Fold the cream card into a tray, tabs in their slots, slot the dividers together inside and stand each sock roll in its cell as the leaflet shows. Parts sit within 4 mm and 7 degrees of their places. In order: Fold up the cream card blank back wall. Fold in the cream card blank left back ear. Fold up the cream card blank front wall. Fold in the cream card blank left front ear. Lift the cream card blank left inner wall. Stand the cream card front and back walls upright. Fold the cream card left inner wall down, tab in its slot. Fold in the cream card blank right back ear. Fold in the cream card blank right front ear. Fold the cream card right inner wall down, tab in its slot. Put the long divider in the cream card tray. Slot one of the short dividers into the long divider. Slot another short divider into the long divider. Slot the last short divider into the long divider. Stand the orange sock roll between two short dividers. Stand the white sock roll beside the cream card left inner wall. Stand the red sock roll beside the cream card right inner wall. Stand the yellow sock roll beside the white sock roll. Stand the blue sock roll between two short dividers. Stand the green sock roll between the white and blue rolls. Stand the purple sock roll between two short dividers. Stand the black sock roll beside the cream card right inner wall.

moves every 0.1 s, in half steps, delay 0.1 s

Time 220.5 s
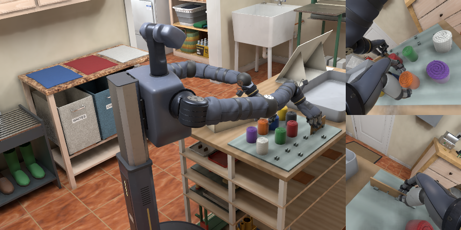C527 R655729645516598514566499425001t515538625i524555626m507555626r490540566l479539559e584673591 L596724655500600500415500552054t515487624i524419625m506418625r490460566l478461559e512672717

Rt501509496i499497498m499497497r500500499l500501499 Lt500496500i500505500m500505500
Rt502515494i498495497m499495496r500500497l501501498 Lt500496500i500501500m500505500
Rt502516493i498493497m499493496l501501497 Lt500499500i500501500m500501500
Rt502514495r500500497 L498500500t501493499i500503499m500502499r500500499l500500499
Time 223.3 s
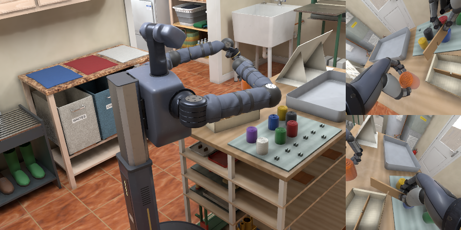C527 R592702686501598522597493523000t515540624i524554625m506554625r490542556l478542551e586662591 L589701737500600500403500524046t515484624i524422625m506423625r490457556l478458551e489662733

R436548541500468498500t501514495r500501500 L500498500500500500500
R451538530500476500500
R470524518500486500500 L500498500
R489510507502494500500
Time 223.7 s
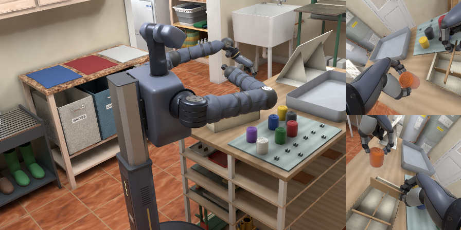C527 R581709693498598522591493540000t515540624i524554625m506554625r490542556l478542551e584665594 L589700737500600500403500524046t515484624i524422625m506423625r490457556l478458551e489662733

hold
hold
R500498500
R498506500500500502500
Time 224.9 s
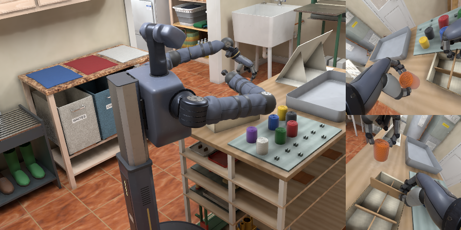C527 R580718694494597522591496541000t515540624i524554625m506554625r490543556l478542551e583671594 L589700737500600500403500524046t515484624i524422625m506423625r490457556l478458551e489662733

hold
R498514498
R498528498
R500530498e498506502
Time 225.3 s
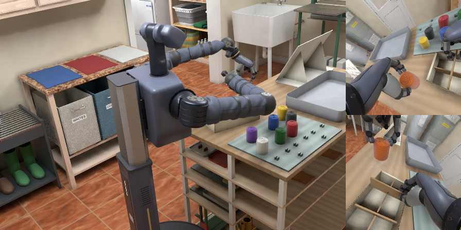C527 R580720694494597522591496541000t515540624i524554625m506554625r490543556l478542551e583672594 L589700737500600500403500524046t515484624i524422625m506423625r490457556l478458551e489662733

R502522500e498504504
R500518500498500500500
R498520500
R498522500500500500500
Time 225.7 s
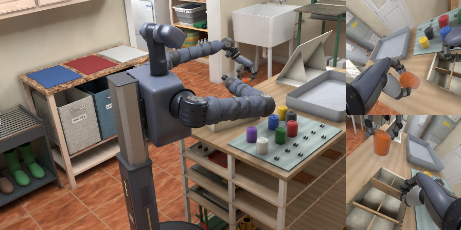C527 R580725694494598521591497541000t515540624i524554625m506554625r490543556l478542551e582674595 L589700737500600500403500524046t515484624i524422625m506423625r490457556l478458551e489662733

R500526500
R500526500
R500522500
R498514498
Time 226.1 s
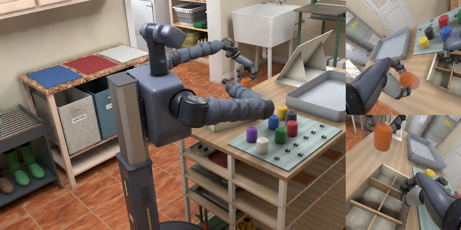C527 R580730694494598521591496541000t515540624i524554625m506554625r490543556l478542551e582677595 L589700737500600500403500524046t515484624i524422625m506423625r490457556l478458551e489662733

hold
R500500500
hold
Rt500510497i499494498m500495498
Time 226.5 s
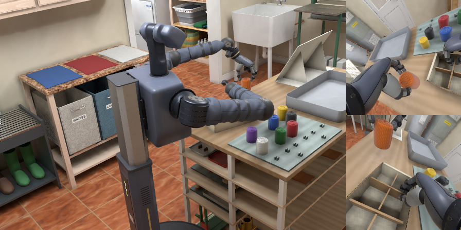C527 R580731694494598521591496541000t515540624i524554625m506554625r490543556l478542551e581678595 L589700737500600500403500524046t515484624i524422625m506423625r490457556l478458551e489662733

Rt500503499i500498499m500498499
Rt500499500i500501500m500501500
Rt500498500i500503500m500502500
Rt500497500i500504500m500504500
Rt500496500i500504500m500505500
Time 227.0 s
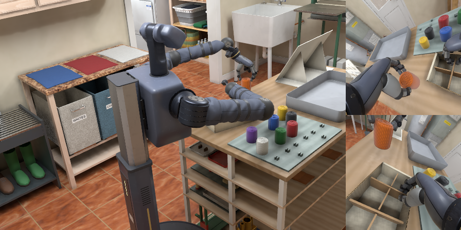C527 R580731694494598521591496541003t514538625i524556625m506556625r490543556l478542551e581678595 L589700737500600500403500524046t515484624i524422625m506423625r490457556l478458551e489662733

Rt500495500i500504500m500505500r500500503l500500503
Rr500499504l500499503
Rt501497500i500502500r500498507l501498506
Rl500499504
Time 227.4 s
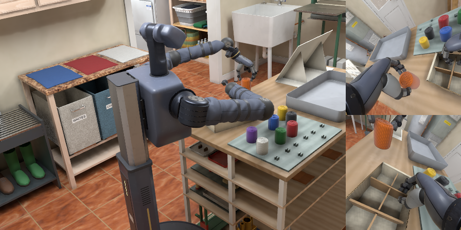C527 R580731694494598521591496541013t514533625i524561625m506561625r490542559l478541554e581678595 L589700737500600500403500524046t515484624i524422625m506423625r490457556l478458551e489662733

R500496500r500501503l500500503
R500476500r500500502l500500502
R500452496r500500502 L498500496
R501430486500496500500r500499502e517458487 L488502479
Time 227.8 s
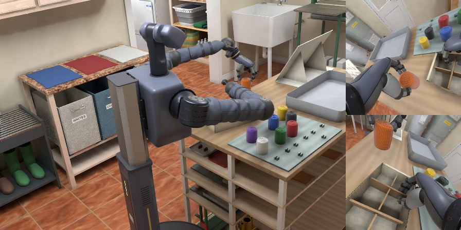C527 R580729694494597521591496541014t515532624i524561625m506561625r490542564l478540557e582677595 L589700737500600500403500524046t515484624i524422625m506423625r490457556l478458551e489662733

R502422478498490498500l501500501 L479502464
R501446482 L482500472e479498508
R499480492r500500501l500499501 L493500489e492496503
Rl500499501 Le498498500
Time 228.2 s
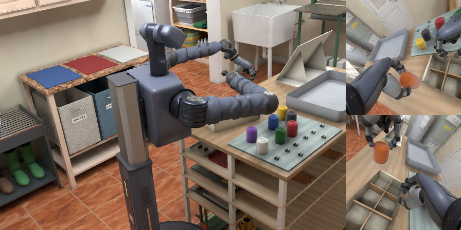C527 R581716690494598521589496545014t515532624i524561625m506561625r490541565l479540559e585669591 L586701732500600500403500524046t515484624i524422625m506423625r490457556l478458551e485662735

hold
hold
hold
hold
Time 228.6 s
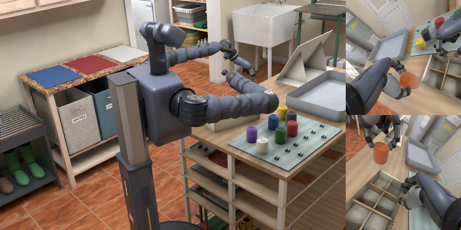C527 R581716690494598520589496545014t515532624i524561625m506561625r490541566l479539560e585669591 L586701732500600500403500524046t515484624i524422625m506423625r490457556l478458551e485662735

hold
L500498500
hold
hold
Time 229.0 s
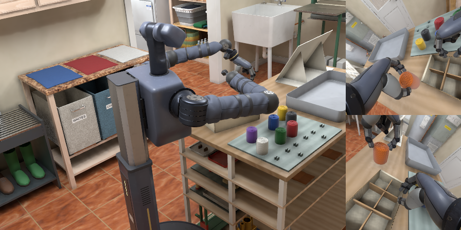C527 R581716690494598520589496545014t515532624i524561625m506561625r490541566l479539560e585669591 L586701732500600500403500524046t515484624i524422625m506423625r490457556l478458551e485662735

hold
R503472464498484498500t500492500i500509500m500509500 L479502464
R506446428496470496500t500483500i500517500m500517500 L458506430
R509440408497464494500t500476500i500524500m500524500 L445506409e449498516
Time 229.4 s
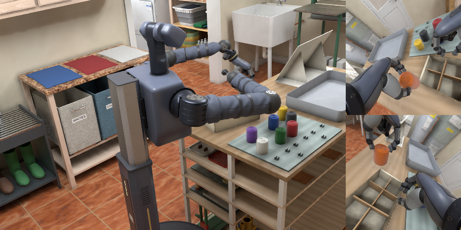C527 R581712686494598519586495551022t515528625i524566625m506566625r490541566l479539560e586667588 L583702728500600500403500524046t515484624i524422625m506423625r490457556l478458551e483662735

R508454406496462496500t500480500i500519500m500519500 L445502407e455496512
R507470408494460496500 L445506409e463494509
R507480412494460496500 L447508411
R507490412494462496500e502484398 L447508411
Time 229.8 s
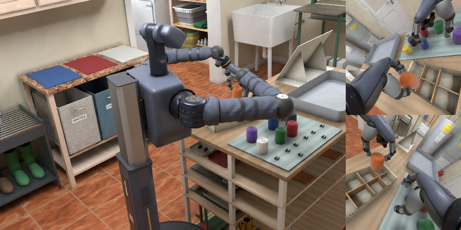C527 R582704666493599514568494573067t515506625i524588625m506588625r490541566l479539560e592662566 L572703708500600500403500524046t515484624i524422625m506423625r490457556l478458551e473661738

R507494410495462494500e497482395 L447506413
R505498408495462494500 L452506420
R505500410494462496500 L459506434
R509500414494462496500 L472502454
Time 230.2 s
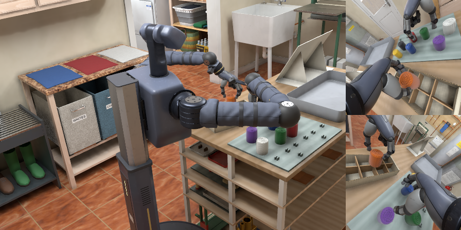C527 R584703645495600508542495591068t515505625i524588625m506588625r490541566l479539560e590659539 L560704689500600500403500524046t515484624i524422625m506423625r490457556l478458551e469662739

R507504412494462496500 L480504470
R507508410494462496500 L491502485
R507510412494462496500
R507512414494462496500 L500500498
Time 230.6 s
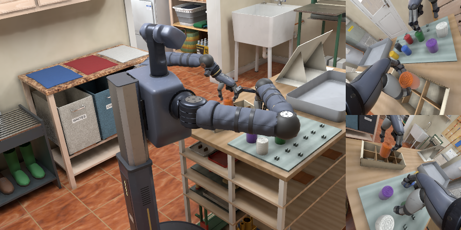C527 R585704628497600504519497598068t515505625i524588625m506588625r490541566l479539560e585659524 L557705685500600500403500524046t515484624i524422625m506423625r490457556l478458551e469662739

R505514420494466496500e463498437
R503514436496472496500e470494453
R504510454496480496500
R502504476498488498500 Lt502486498i500507500m499507498
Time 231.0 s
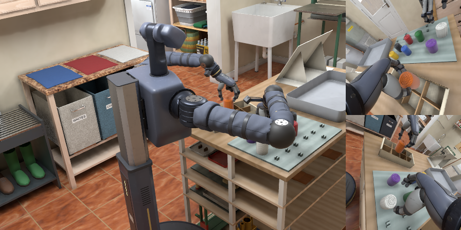C527 R586706613500600501496499600068t515505625i524588625m506588625r490541566l479539560e577658511 L557705685500600500403500524046t515484624i524422625m506423625r490457556l478458551e469662739

R501502492
hold
hold
R500526500 L498520502
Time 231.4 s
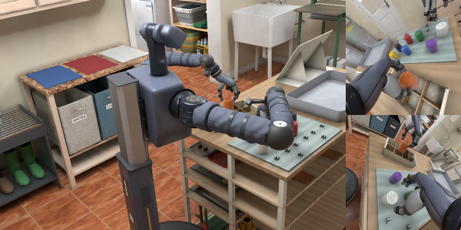C527 R586707611500600500492500600068t515505625i524588625m506588625r490541566l479539560e576659509 L557705685500600500403500524046t516484624i524423626m506423625r490457556l478458551e469662739

R500554500 L498542502
R500564500498500500500 L500558502
R502556502 L500562500
R500548502 L498560500t500485498
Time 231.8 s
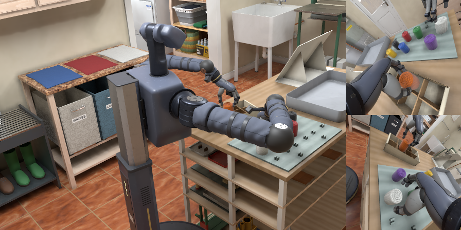C527 R586717611500600499492501600068t515505625i524588625m506588625r490541566l479539560e576661509 L557714686500600500403500524046t516484624i524423626m506423625r490457556l478458551e469665739

R498542500 L500552500
R498524500 L500540500
R500508500 L500528500
hold
